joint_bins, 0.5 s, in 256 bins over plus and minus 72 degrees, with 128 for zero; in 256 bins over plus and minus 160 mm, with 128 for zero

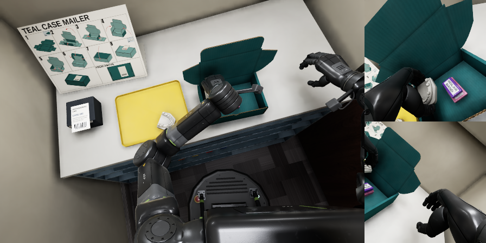R joints 13 27 2 124 40 -74 -2, 472 -235 1034, 35 14 -93, 86 34 37, 44, tips 15 17 124, 21 76 125, 4 77 126, -13 77 122, -28 79 110. L joints 39 17 -49 111 10 -104 58, 458 65 965, 0 0 -100, -99 -14 0, 61, tips 15 -9 124, 22 -85 126, 4 -86 125, -12 -86 122, -27 -82 109. Torso joints 378. Base. Camera 105 139 1704, 33 8 -94, -4 -99 -10

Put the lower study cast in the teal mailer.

128 128 128 128 128 128 128 117 128 128 128 128 128 128 128 128 128 128 128 128 128 128 128 120 130 121 121 122 142 134 125 128 128 128 128 128 128 128 128 128 128 128 128 128 128 128 128 128 128 128
